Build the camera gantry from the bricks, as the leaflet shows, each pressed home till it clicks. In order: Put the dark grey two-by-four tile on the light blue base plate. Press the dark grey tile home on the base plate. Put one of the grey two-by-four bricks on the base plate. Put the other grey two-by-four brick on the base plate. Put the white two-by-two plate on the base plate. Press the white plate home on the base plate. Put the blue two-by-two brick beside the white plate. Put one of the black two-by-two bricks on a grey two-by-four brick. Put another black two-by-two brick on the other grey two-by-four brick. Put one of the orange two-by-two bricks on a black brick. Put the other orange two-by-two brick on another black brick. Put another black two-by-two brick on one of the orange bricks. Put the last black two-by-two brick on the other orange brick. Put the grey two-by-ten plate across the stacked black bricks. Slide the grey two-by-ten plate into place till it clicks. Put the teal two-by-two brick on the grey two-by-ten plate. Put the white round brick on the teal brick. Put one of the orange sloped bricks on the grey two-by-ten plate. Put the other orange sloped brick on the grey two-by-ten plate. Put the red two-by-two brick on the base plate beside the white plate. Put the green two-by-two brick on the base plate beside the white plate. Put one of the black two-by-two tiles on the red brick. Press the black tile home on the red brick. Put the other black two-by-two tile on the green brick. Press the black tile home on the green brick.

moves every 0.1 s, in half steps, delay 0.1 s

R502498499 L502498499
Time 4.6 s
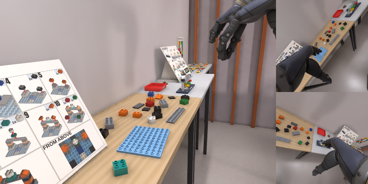C514 R592498459500600500432500574096t515488623i521606624m504606625r487607622l472604602e655503412 L562507358500600500568500426096t515512623i521394624m504394625r487393622l472396602e614522327

Rm500498500
Ri498500500m500481499r500489501l500498501
Ri496500500m500456485r500458494l502476507
R504500500i495500500m502445462r502437467l506446496
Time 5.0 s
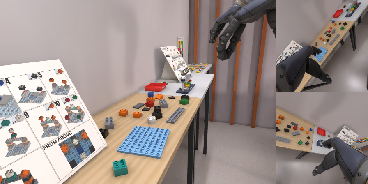C514 R591498459500600500432500574096t515488623i520606624m504594625r487599622l472602603e655502412 L562507358500600500568500426096t515512623i521394624m504394625r487393622l472396602e613522327

Rm502460456r503450448l507439468
Ri498500500l505462455
Rl501489465
Rm500499494l500500486
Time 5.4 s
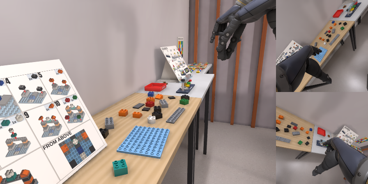C514 R592498459500600500432500574071t515488623i516605624m506544580r490540572l479537570e655503412 L562507358500600500568500426096t515512623i521394624m504394625r487393622l472396602e613522327

Rm500500495r500501495l501500495
R504484498l501501497
R504460498l500501497
R502436499r500500499l500501499
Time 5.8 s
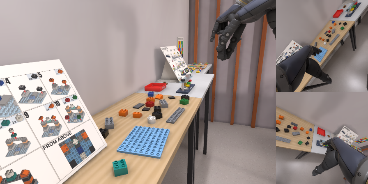C514 R592496459500600500432500574072t515488623i515605624m506544574r490540567l479538561e654502412 L562507358500600500568500426096t515512623i521394624m504394625r487393622l472396602e613522327

R502420499
R502426499
R504446500
R504470500
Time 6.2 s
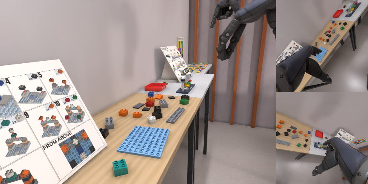C514 R591481459500600500432500574072t515488623i515606624m506544574r490540566l479539560e647493416 L562507358500600500568500426096t515512623i521394624m504394625r487393622l472396602e613522327

R504488500
hold
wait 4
R504498500
hold
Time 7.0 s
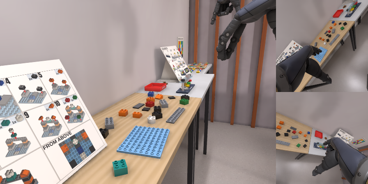C514 R592478459500600500432500574072t515488623i515606624m506544574r490540566l479539560e645490417 L562507358500600500568500426096t515512623i521394624m504394625r487393622l472396602e613522327

hold
R504498498
B502501502
B508504509
B516508518
L496502502 B524512526
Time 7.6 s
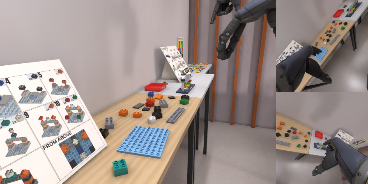C514 R590478459500600500432500573072t515488623i515606624m506544574r490540566l479539560e643490417 L561507357500600500568500427096t515512623i521394624m504394625r487393622l472396602e612522327

B531516534
B537520541
B543523547
B547526552
